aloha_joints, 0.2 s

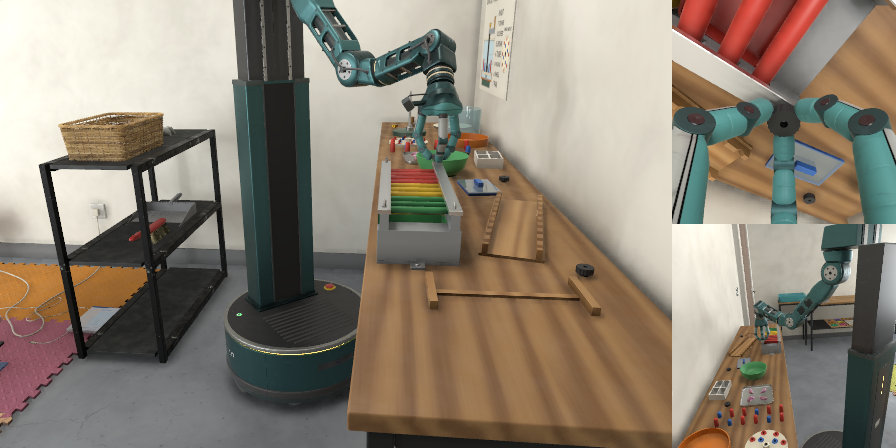R joints -9 37 72 -26 -79 -138, 623 44 117, -1 1 -100, -83 56 1, 21, tips 0 -19 152, 16 9 152, -17 10 152. Torso joints 712. Base. Camera 1455 -784 355, -79 52 -33, 55 83 -1
[-0.165, 0.651, 1.253, -0.457, -1.386, -2.417, 0.14, 0.000, -0.019, 0.152, 0.016, 0.009, 0.152, -0.017, 0.010, 0.152, 0.712, 0.000, 0.000, 0.000]

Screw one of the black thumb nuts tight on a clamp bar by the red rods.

[-0.202, 0.749, 1.057, -0.654, -1.562, -1.961, 0.04, 0.000, -0.011, 0.148, 0.005, 0.001, 0.146, -0.006, 0.002, 0.146, 0.712, 0.000, 0.000, 0.000]
